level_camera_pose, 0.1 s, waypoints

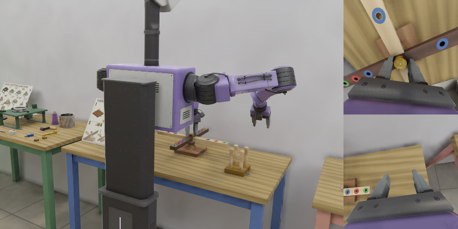R 493 410 1655, 26 82 51, 89 0 -47, 61. L 130 523 1832, 0 100 0, -90 0 -43, 41. Base. Camera 636, 1 22 98, 100 -3 0
R623602664526582551589500453061 L533631708500600500410500457041 B500500500

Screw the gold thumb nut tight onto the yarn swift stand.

R623602664526582551589500454061 L533631708500600500453500412041
